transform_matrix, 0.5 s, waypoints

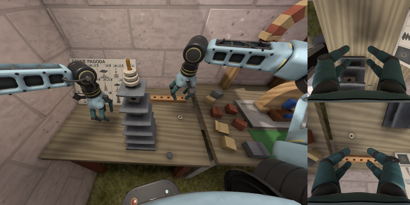R 462 -233 906, 12 -2 -99, 20 98 1, 37, tips 19 -27 131, 19 27 131, -19 27 131, -19 -27 131. L 473 139 849, 0 0 -100, 96 -27 0, 40, tips 18 28 131, 19 -28 131, -19 -28 131, -19 28 131. Base. Camera 131 -19 1252, 66 -16 -73, -23 -97 0
right matrix: -0.973 0.197 0.118 0.462 0.197 0.980 -0.016 -0.233 -0.119 0.007 -0.993 0.906; gripper: 0.037; thumb: 0.019 -0.027 0.131; index: 0.019 0.027 0.131; middle: -0.019 0.027 0.131; ring: -0.019 -0.027 0.131
left matrix: 0.269 0.963 -0.004 0.473 0.963 -0.269 -0.001 0.139 -0.002 -0.004 -1.000 0.849; gripper: 0.040; thumb: 0.018 0.028 0.131; index: 0.019 -0.028 0.131; middle: -0.019 -0.028 0.131; ring: -0.019 0.028 0.131
base: 0.000 0.000 0.000

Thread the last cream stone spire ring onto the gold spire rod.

right matrix: -0.972 0.229 0.050 0.473 0.229 0.973 -0.010 -0.274 -0.051 0.001 -0.999 0.757; index: 0.019 0.027 0.132
left matrix: 0.269 0.963 -0.005 0.473 0.963 -0.269 -0.001 0.139 -0.003 -0.004 -1.000 0.849; index: 0.019 -0.029 0.131
